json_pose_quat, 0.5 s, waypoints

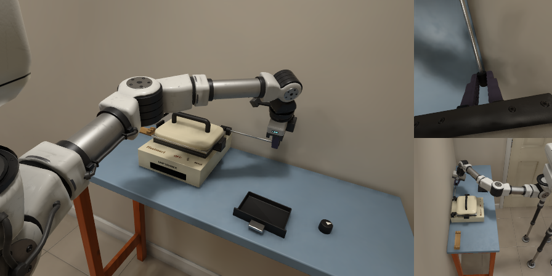R 927 -222 88, 38 -1 -92, 92 0 38, 15. Base. Camera 178 -291 471, 81 34 -48, 42 -90 8
{"arm": {"position": [0.927, -0.222, 0.088], "rotation": [0.141, 0.693, 0.694, 0.133], "gripper": 0.015}, "base": [0.000, 0.000, 0.000]}

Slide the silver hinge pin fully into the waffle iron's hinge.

{"arm": {"position": [0.926, -0.137, 0.086], "rotation": [0.136, 0.690, 0.697, 0.136], "gripper": 0.000}}
